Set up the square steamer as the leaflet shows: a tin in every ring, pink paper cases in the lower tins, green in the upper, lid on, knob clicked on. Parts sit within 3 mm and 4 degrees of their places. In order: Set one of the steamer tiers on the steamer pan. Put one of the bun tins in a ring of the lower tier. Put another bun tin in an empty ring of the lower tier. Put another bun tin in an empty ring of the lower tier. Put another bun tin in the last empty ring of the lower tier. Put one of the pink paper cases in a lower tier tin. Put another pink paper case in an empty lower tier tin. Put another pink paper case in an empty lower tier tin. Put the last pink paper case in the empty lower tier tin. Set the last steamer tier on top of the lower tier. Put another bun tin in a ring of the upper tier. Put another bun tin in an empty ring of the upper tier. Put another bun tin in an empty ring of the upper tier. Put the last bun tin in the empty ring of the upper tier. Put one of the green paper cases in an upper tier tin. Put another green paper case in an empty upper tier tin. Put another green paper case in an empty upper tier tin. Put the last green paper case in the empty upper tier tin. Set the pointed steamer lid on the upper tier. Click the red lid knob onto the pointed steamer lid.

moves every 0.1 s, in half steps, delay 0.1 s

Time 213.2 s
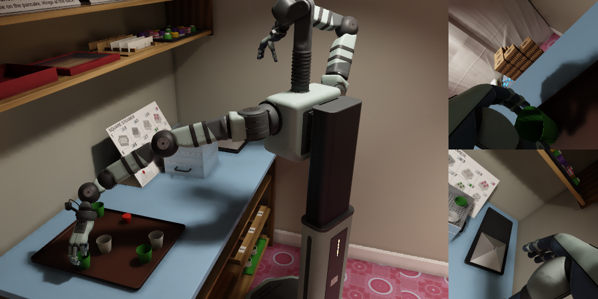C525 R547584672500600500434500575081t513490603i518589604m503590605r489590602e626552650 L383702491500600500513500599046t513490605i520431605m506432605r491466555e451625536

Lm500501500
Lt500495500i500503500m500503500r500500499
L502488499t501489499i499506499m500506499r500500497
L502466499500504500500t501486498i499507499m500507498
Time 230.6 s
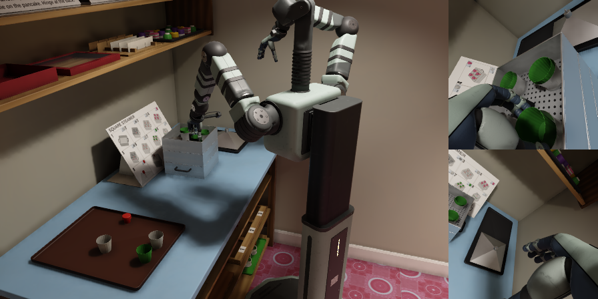C525 R548584673500600499434500575081t513490603i518589604m503590605r489590602e626552650 L467668652500600499541499409044t512492605i520435605m505435606r491466555e492563589

L501504498t500501500m500499500
Li500499500
Lt500501500i500498500m500499500
Lt500502500m500499500
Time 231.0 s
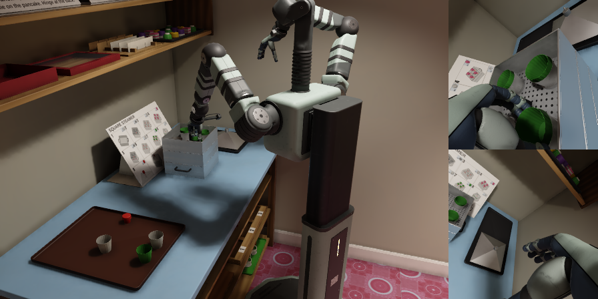C525 R548584672500600499434500575081t513490603i518589604m503590605r489590602e626552650 L467670652500600500541500409046t512492605i520434605m505434606r491466555e492564590

L501500496t500504500i500496500m500497500
Li500494500m500494500
Lt500501500
L501494498r500500501
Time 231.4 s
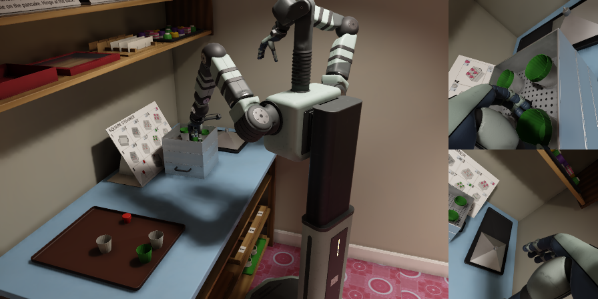C525 R548584672500600499434500575081t513490603i518589604m503590605r489590602e626552650 L467670652500600500542500409053t512495605i520430605m505431606r491466555e492564590

L499470496t501500500i500497500m500497500
L498448487500496500500
L489450451502488501500
L481468415502482501500
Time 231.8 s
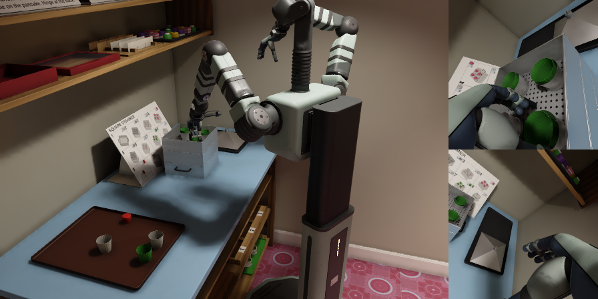C525 R547584673500600499434500575081t513490603i518589604m503590605r489590602e626552650 L467665651500600500542500409057t513496605i520426605m505426606r491466556e493561587

L473486392501478498500
L470498387501476498500
L463508389500476500500
L457512396498476499500
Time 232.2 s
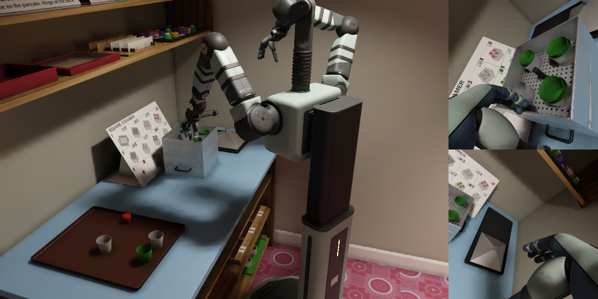C525 R548584672500600499434500575081t513490603i518589604m503590605r489590602e626552650 L462661631500600501556500417058t513496605i520425605m505426606r491466556e492553575

L452518399498476499500
L448522400500476500500
L445524403500478500500
L445526403500478500500
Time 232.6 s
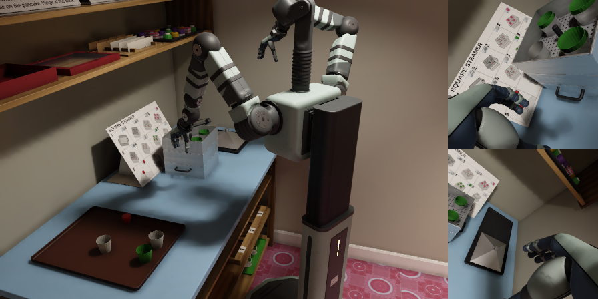C525 R548584672500600499434500575081t513490603i518589604m503590605r489590602e626552650 L452664610500600500569500428058t513496605i520425605m505426606r491466556e485553565

L448526400499478502500
L454526399498478501500
L459524397498478499500e463520433
L466524394500478500500
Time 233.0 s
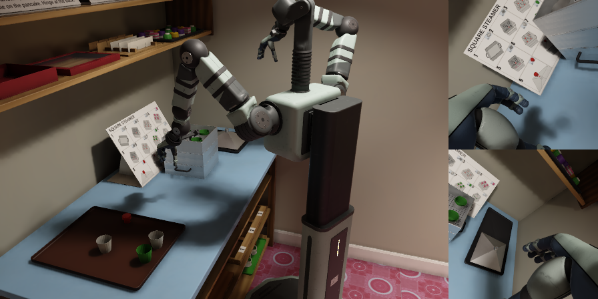C525 R547584672500600499434500575081t513490603i518589604m503590605r489590602e626552650 L441670590500600500580500440058t513496605i520425605m505426606r491466556e476556554

L473526392500476500500
L476526389500474500500
L481524393500476500500
L485524392499476502500e488520463
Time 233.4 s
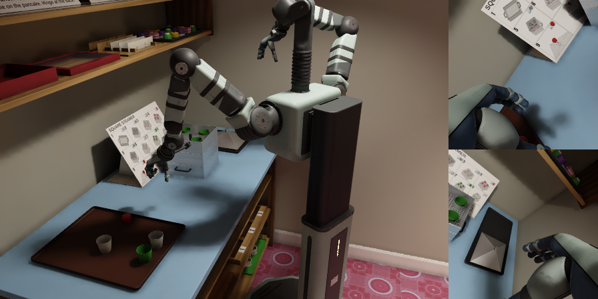C525 R547584672500600500434500575081t513490603i518589604m503590605r489590602e626552650 L435675567501600500589500454058t513496605i520425605m505426606r491466556e471560538

L490526391499476502500e485520487
L494524392500476500500e482522489
L496524393500476500500e480526482
L499524389500476500500e479532477
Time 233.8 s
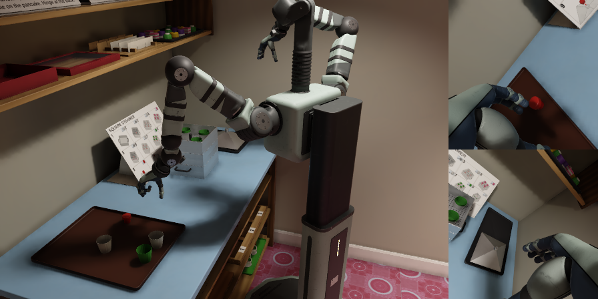C525 R547584672500600499434500575081t513490603i518589604m503590605r489590602e625552650 L432681542500600500596500473058t513496605i520425605m505426606r491466556e467566531

L499524389500478500500
L497524387500478500500
L499524389499476502500
L500524392499476502500
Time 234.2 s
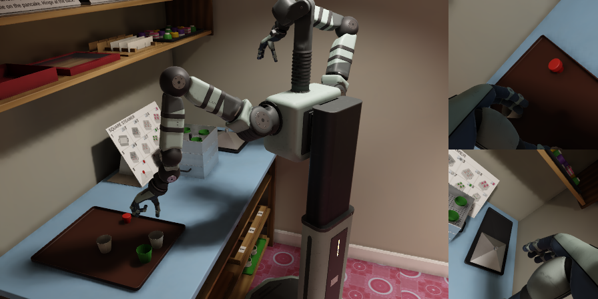C525 R547584672500600499434500575081t513490603i518589604m503590605r489590602e625552650 L432686521500600501599500487058t513496605i520425605m505426606r491466556e464571524

L499524402500478500500
L499522418498482499500
L500522450
L503522476499496502500
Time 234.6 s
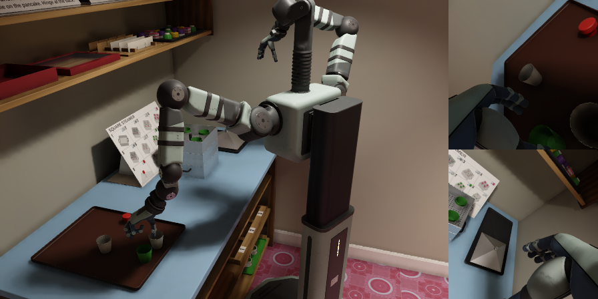C525 R547584672500600500434500575081t513490603i518589604m503590605r489590602e625552650 L431692500500600500600500503058t513496605i520425605m505426606r491466556e463580515

L504514493
hold
L502498501
hold
hold
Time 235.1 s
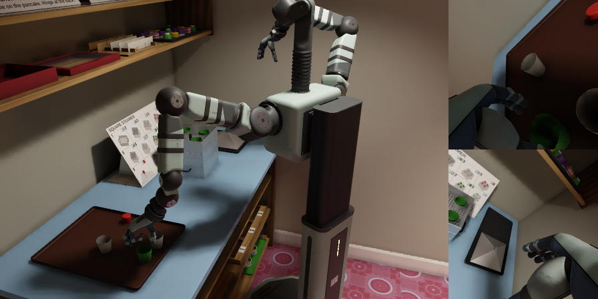C525 R547584672500600500434500575081t513490603i518589604m503590605r489590602e625552650 L431695498500600500600500504058t513496605i520425605m505426606r491466556e462582513

hold
L504498501
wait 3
L506506500
L508512500
L508508500
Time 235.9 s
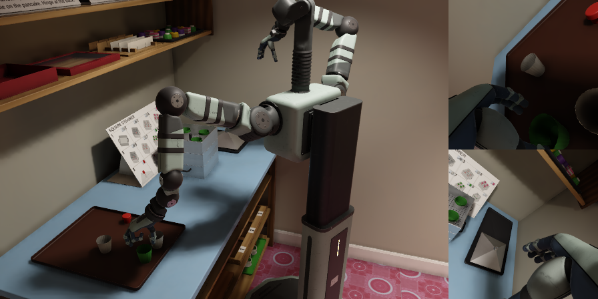C525 R547584672500600500434500575081t513490603i518589604m503590605r489590602e625552650 L432696498500600500600500504058t513496605i520425605m505426606r491466556e462583513

L506504500
L506512500
L504524499t500498500i500502500m500502500
L504524499t500495500i500505500m500505500
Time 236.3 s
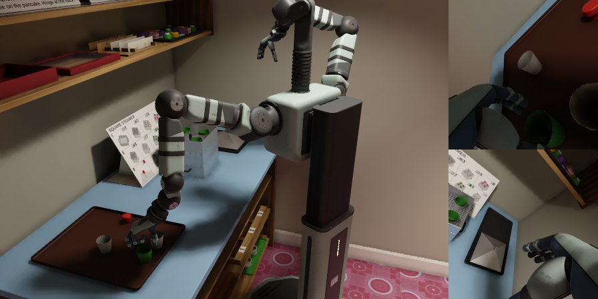C525 R547584672500600500434500575081t513490603i518589604m503590605r489590602e625552650 L432698498500600500600500504058t513496605i520425605m505426606r491466556e462586511

L502514499
L502506501t500495500i500505500m500505500
Lt500498500i500501500m500502499
Lt500493500i499503500m500504499r500500499
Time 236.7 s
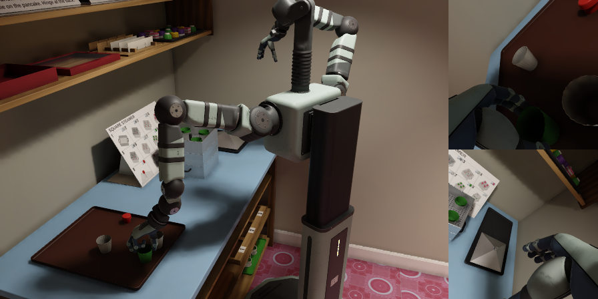C525 R547584672500600500434500575081t513490603i518589604m503590605r489590602e625552650 L432702498500600500600500504047t513491605i520431605m505431606r491466556e462588510

Lt500488499i499506500m500506499r500500497
Lt500487499m500507499
L502494499t500488498i500507499m500508498
L502474499500502500500t500491499i500505499m500506499r500500498
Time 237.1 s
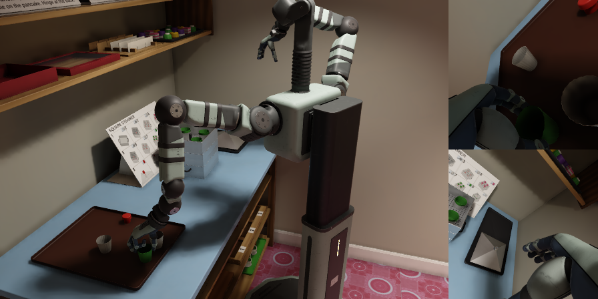C525 R547584672500600500434500575081t513490603i518589604m503590605r489590602e625552650 L433701498500600500600500504042t513488605i520433606m505433605r491466553e462587510

L503450503500506500500t500494499i500503499m500504499r500500498
L504426516500510500500t500495500i500502500m500503500r500500498e512440537
L503412532500514500500t501496500i500501500r500499498e512432558
L502426565500518500500t501497500m500502500r500499499e506444574
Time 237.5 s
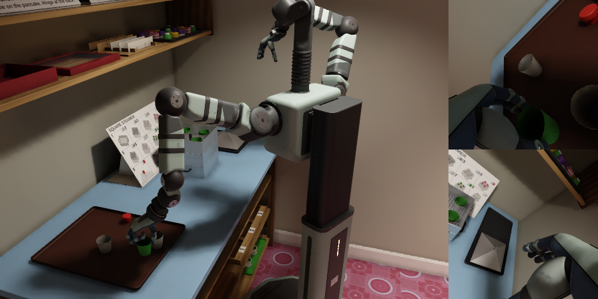C525 R547584672500600500434500575081t513490603i518589604m503590605r489590602e625552650 L433693499500600500600500500043t513489605i520433605m505433605r491466551e463580515

L504452595500522500500i500501500r500499501e503456576
L504470607500522500500t500498500r500500502
L504472607500522500500
L504472607500522500500r500501502
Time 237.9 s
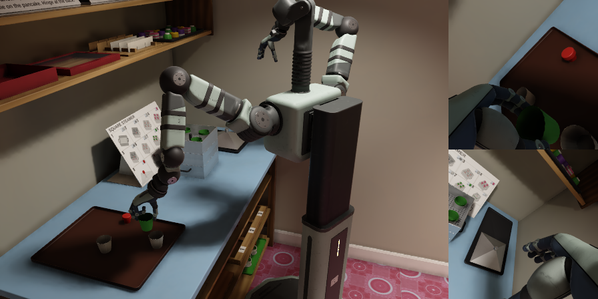C525 R547584672500600500434500575081t513490603i518589604m503590605r489590602e625552650 L433680520500600500599500484044t513490605i520433605m505433605r491465551e465568533

L504472607500522500500
L505472612502522499500t500495500
L506472610502522499500r500499499
L508472609500522500500
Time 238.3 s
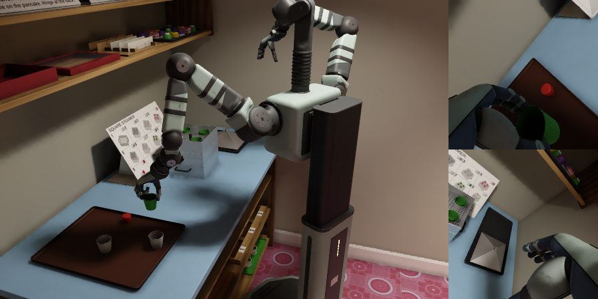C525 R547584672500600500434500575081t513490603i518589604m503590605r489590602e625552650 L433675543500600500595500468044t513489605i520433605m505433605r491466553e470562548

L508472610500522500500
L510472609500522500500
L512470610502524501500t500496499
L512470610502524501500
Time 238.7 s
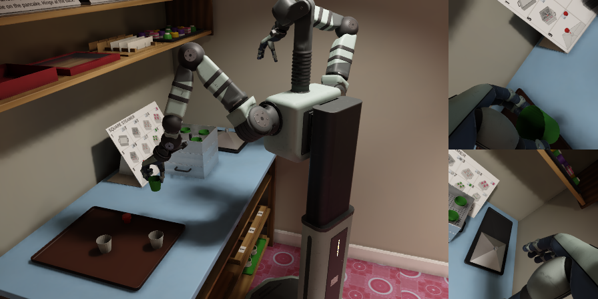C525 R547584672500600500434500575081t513490603i518589604m503590605r489590602e625552650 L434669566500600500588500453044t513489605i520433605m505433605r491465552e479557564

L513472608500522500500
L512472610500522500500t499497500e547490547
L515472608502524501500t499498500m500502500r500501501
L513472606502524501500i500501500
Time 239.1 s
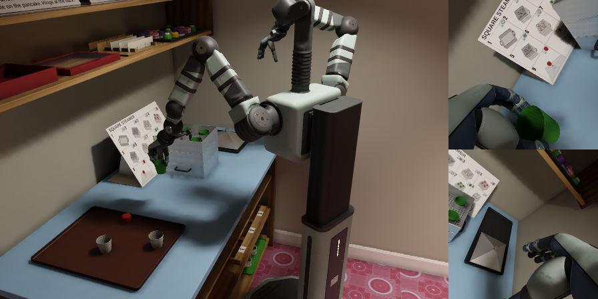C525 R547584672500600500434500575081t513490603i518589604m503590605r489590602e625552650 L436664586500600500581499441044t513489604i520433605m505433605r491465552e487556573

L515472608500522500500t500498500
L515472606500522500500r500500501
L516472609502522501500
L515474606502522501500r500500501
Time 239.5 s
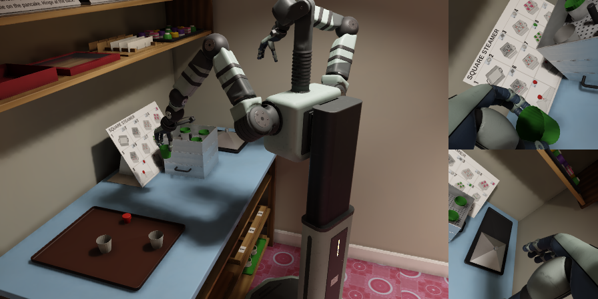C525 R548584672500600500434500575081t513490603i518589604m503590605r489590602e626552650 L439658612500600500568500427045t513490605i520433605m505433606r491466553e496556582

L515476608500522500500t501497500
L513480608500522500500
L512484610502522501500
L510492609502522501500
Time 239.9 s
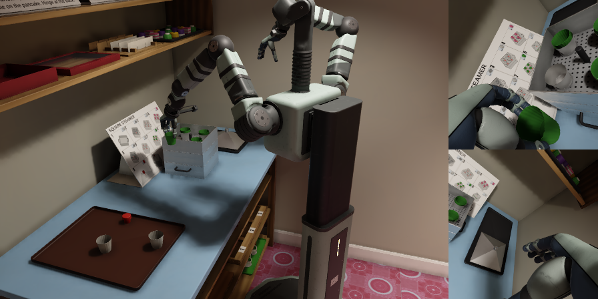C525 R548584672500600500434500575081t513490603i518589604m503590605r489590602e626552650 L441654632500600500557500418045t513490605i520433605m505433606r491466554e498558587

L509498607500522500500t500497500
L508514588500518500500
L506530564502514501500
L503534532502508501500
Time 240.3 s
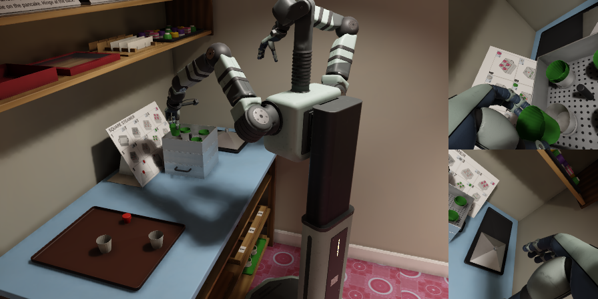C525 R548584673500600499434500575081t513490603i518589604m503590605r489590602e626552650 L443655656500600499543499410044t513490605i520433605m505433606r491466554e494569595

L500528508
L501516498
hold
hold
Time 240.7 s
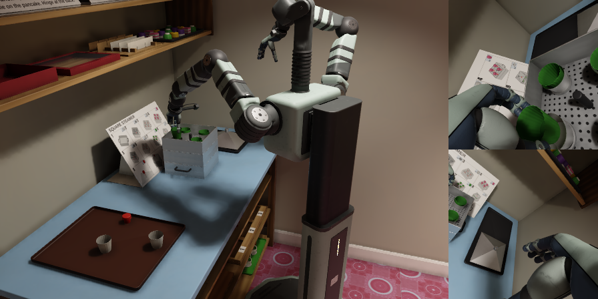C525 R548584672500600499434500575081t513490603i518589604m503590605r489590602e626552650 L443661659500600500541500409044t513490605i520433605m505433606r491466554e493571596

hold
hold
hold
L499498496
hold
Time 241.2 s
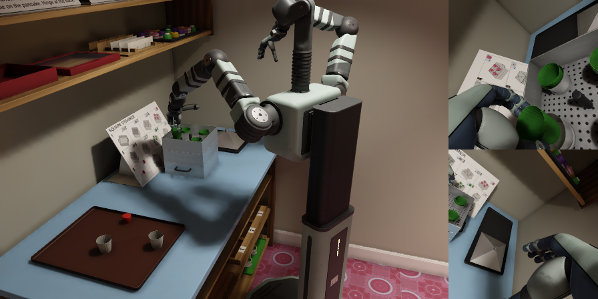C525 R548584672500600499434500575081t513490603i518589604m503590605r489590602e626552650 L443661659500600500541500409044t513490605i520433605m505433606r491466554e493571596

L499498496
hold
hold
L499512498
L497526497
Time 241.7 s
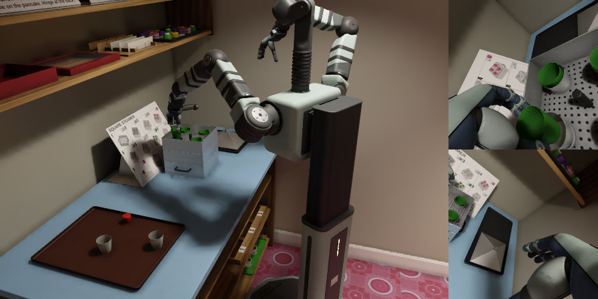C525 R548584672500600499434500575081t513490603i518589604m503590605r489590602e626552650 L443661659500600500541500409044t513490605i520433605m505433606r491466554e493572596

L496534499
L496532499
L499526498
L501520498t500498500m500501500
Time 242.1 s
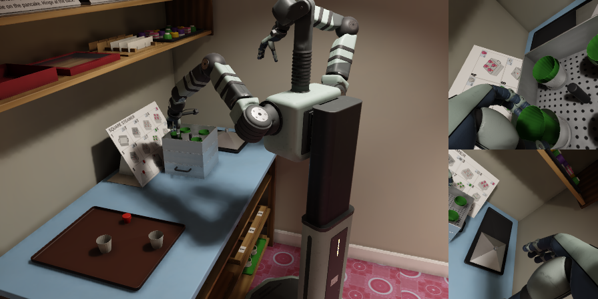C525 R548584672500600499434500575081t513490603i518589604m503590605r489590602e626552650 L442667659500600500541500409044t513490605i520433605m505433606r491466554e491575598

L501512498t500499500i500501500
L501506498t500501500i500499500m500499500
hold
Lt500501500i500498500m500499500
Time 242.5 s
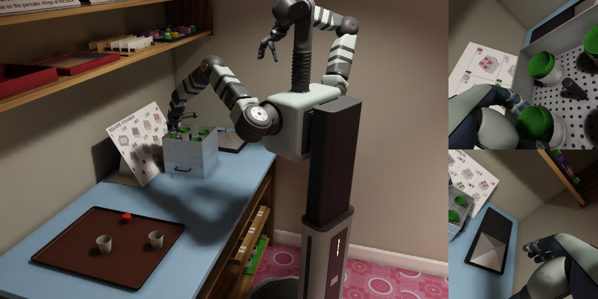C525 R548584672500600499434500575081t513490603i518589604m503590605r489590602e626552650 L442670659500600500541500409045t513491605i520433605m505433606r491466554e490577598

Lt500501500m500499500
Lt500503500i500497500m500497500
Lt500503500i500496500m500495500
Lm500496500r500500501
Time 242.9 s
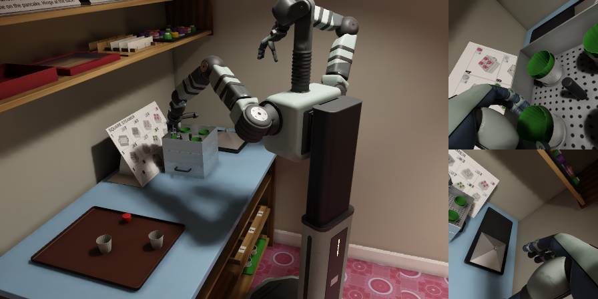C525 R548584672500600499434500575081t513490603i518589604m503590605r489590602e626552650 L442670659500600500541500409050t513493605i520430605m505430606r491466554e490577599

L503494497m500498500
L506474500t499502500i500497500m500498500r500500501
L517456505r500500501
L549462518e530472498
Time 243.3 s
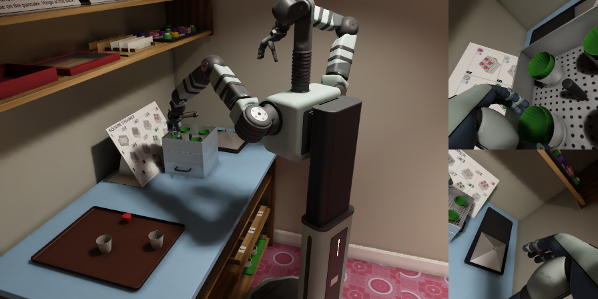C525 R547584672500600499434500575081t513490603i518589604m503590605r489590602e626552650 L442667659500600500541500409056t513495605i520426605m506426606r491466555e492574598

L582480534t500501500e532476499
L598494543e525482499
L598498543e519488499
L588500536e512494501
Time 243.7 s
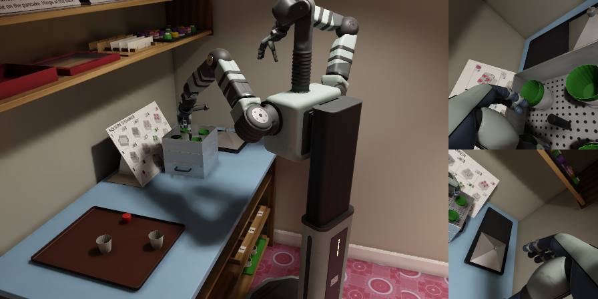C525 R548584672500600499434500575081t513490603i518589604m503590605r489590602e626552650 L456663666500600500541500409058t513496605i520425605m506426606r491466555e497570597

L573500529e507500504
L551498519e505504506
L534498512e503506505
L517498505e501506504
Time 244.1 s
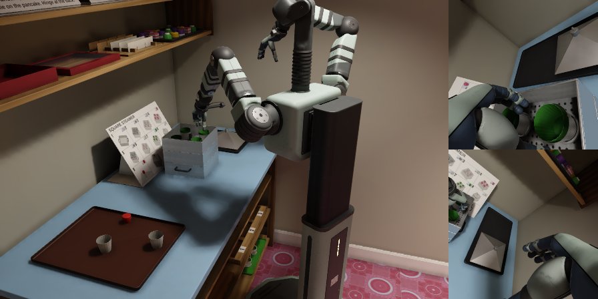C525 R548584673500600499434500575081t513490603i518589604m503590605r489590602e626552650 L473663673500600500541500409058t513496605i520425605m506426606r491466555e500569598

hold
hold
hold
L499512498e484512504
